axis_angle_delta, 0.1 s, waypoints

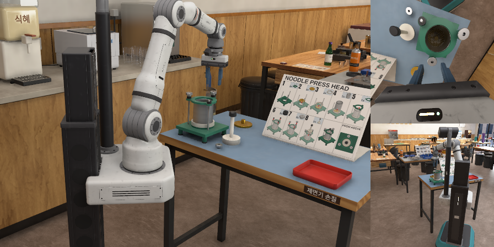R 382 412 235, -1 0 -100, -90 44 1, 44. Base. Camera 49 -1415 656, 11 94 -32, 99 -11 3

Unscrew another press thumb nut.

position: 0.0 0.0 -1.0; rotation: -0.32 -0.93 0.20 0.5
base: 0.0 0.0 0.0
